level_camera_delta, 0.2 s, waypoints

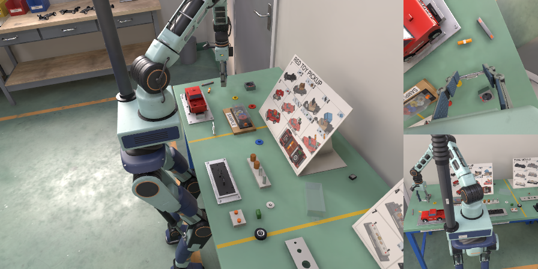R 46 762 1364, 1 100 0, 12 0 99, 69. Base. Camera 835, -6 63 77, 100 9 0

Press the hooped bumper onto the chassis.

R477457498500520500490 B500500500
